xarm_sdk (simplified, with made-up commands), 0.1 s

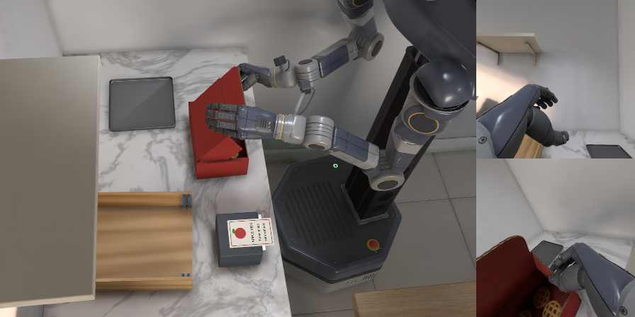R 420 -170 127, 84 20 -51, 24 -97 0, 0, tips 14 40 125, 21 56 126, 4 54 126, -12 47 121, -28 50 109. L 502 23 304, 57 -68 -47, -74 -17 -64, 64, tips 15 -7 125, 21 -86 125, 4 -86 126, -13 -87 121, -26 -85 110. Base. Camera 758 767 1321, -21 -50 -84, -95 30 6
right.set_servo_cartesian([419.9, -170.3, 127.5, 179.9, -59.3, 13.7])
right.set_gripper_position(1)
right.move_thumb(14.4, 39.6, 124.8)
right.move_index(20.6, 55.8, 125.8)
right.move_middle(3.9, 53.5, 126.0)
right.move_ring(-12.3, 47.4, 121.0)
right.move_little(-28.0, 49.7, 109.2)
left.set_servo_cartesian([501.5, 23.2, 304.0, -126.3, -37.0, -116.2])
left.set_gripper_position(564)
left.move_thumb(14.5, -7.5, 124.7)
left.move_index(20.8, -86.3, 125.3)
left.move_middle(4.0, -86.1, 125.7)
left.move_ring(-12.8, -87.1, 121.2)
left.move_little(-26.4, -85.4, 110.2)
base.move(0.0, 0.0, 0.0)

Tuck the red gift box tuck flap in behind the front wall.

right.set_servo_cartesian([420.1, -170.0, 125.8, 180.0, -59.0, 13.8])
right.set_gripper_position(4)
right.move_thumb(14.8, 48.7, 121.9)
right.move_index(20.1, 47.9, 123.1)
right.move_middle(4.4, 50.3, 124.4)
right.move_ring(-11.7, 46.3, 120.7)
right.move_little(-27.9, 49.7, 109.3)
left.set_servo_cartesian([502.8, -0.1, 317.6, -122.2, -31.0, -125.5])
left.set_gripper_position(566)
left.move_thumb(14.6, -7.6, 124.8)
left.move_index(20.6, -86.1, 125.4)
left.move_middle(4.0, -86.3, 125.8)
left.move_little(-27.2, -88.6, 109.2)
